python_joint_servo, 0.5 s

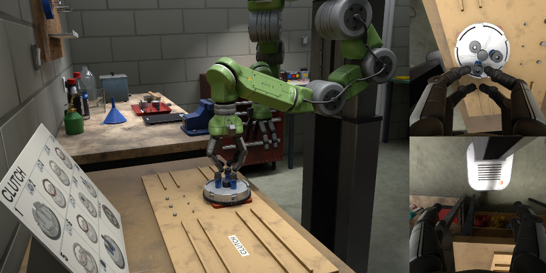R joints -48 -53 23 145 117 152 75, 149 -121 56, 0 0 -100, 0 100 0, 126, tips 18 -74 147, 18 74 147, -18 74 147, -18 -74 147. L joints -8 -38 87 63 59 -147 -127, 419 147 92, 0 0 -100, 97 -26 0, 22, tips 18 18 146, 18 -20 146, -18 -10 143, -18 11 143. Torso joints 732. Base. Camera 820 993 430, -36 -90 -26, -92 38 -4
right.servo_j([-0.844, -0.933, 0.397, 2.530, 2.034, 2.652, 1.307])
right.gripper.move(0.126)
right.move_thumb(0.018, -0.074, 0.147)
right.move_index(0.018, 0.074, 0.147)
right.move_middle(-0.018, 0.074, 0.147)
right.move_ring(-0.018, -0.074, 0.147)
left.servo_j([-0.147, -0.661, 1.516, 1.100, 1.033, -2.563, -2.221])
left.gripper.move(0.022)
left.move_thumb(0.018, 0.018, 0.146)
left.move_index(0.018, -0.020, 0.146)
left.move_middle(-0.018, -0.010, 0.143)
left.move_ring(-0.018, 0.011, 0.143)
torso.move(0.732)
base.move(0.000, 0.000, 0.000)

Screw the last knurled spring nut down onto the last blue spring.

right.servo_j([-0.843, -0.933, 0.399, 2.529, 2.033, 2.653, 1.306])
left.servo_j([-0.123, -0.595, 1.537, 0.991, 1.000, -2.516, -1.198])
left.gripper.move(0.015)
left.move_thumb(0.018, 0.013, 0.146)
left.move_index(0.018, -0.018, 0.147)
left.move_middle(-0.018, -0.012, 0.147)
left.move_ring(-0.018, 0.012, 0.147)
